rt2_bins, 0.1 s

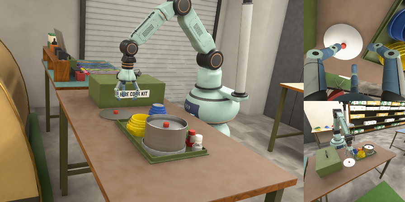R 498 21 112, 0 0 -100, 15 99 0, 73, tips 0 -45 146, 38 22 147, -39 22 147. Base. Camera 994 1250 490, -45 -85 -28, -89 44 9

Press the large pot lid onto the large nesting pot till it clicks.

0 134 120 118 129 129 126 122 128 128 128 128 128 128 128 128 128 128 128 128
